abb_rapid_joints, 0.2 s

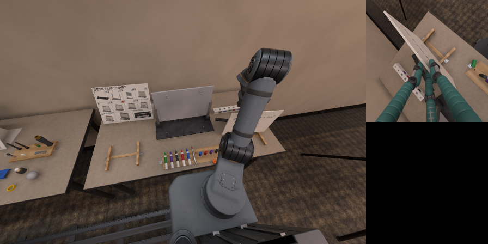R joints 32 -5 21 117 -53 45 -92, 462 -361 258, -4 -44 -90, -100 10 0, 20. Torso joints 817. Base. Camera 13 156 863, 60 -11 -79, -17 -98 0
MoveAbsJ [32.2,-4.8,20.6,117.1,-52.6,45.5,-92.2], vmax, fine, tool0;
g_MoveTo 20.1;
Set_torso [816.6];
Set_base [0.0,0.0,0.0];

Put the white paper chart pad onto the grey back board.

MoveAbsJ [38.8,-5.0,22.8,106.9,-35.1,51.5,-116.9], vmax, fine, tool0;
Set_base [-0.1,0.1,0.0];
